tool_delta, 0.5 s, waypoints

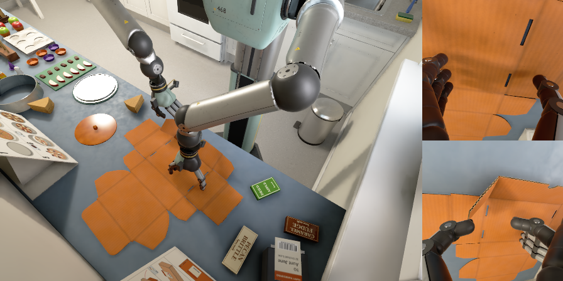R -145 704 607, 17 98 -15, 87 -21 -45, 46, tips 0 -33 129, 23 101 131, 0 31 131, -23 101 130. L -63 781 387, -6 99 -11, 80 -2 -59, 117, tips 0 68 145, 23 -68 146, 0 -67 147, -23 -67 147. Base. Camera 1672, 2 81 58, 100 -3 0

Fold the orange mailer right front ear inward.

R539535532518515407501t500500500i500502499m500500500r500502499 L488511521501500512502t500500500i500501500m500500500r500500500 B500500500
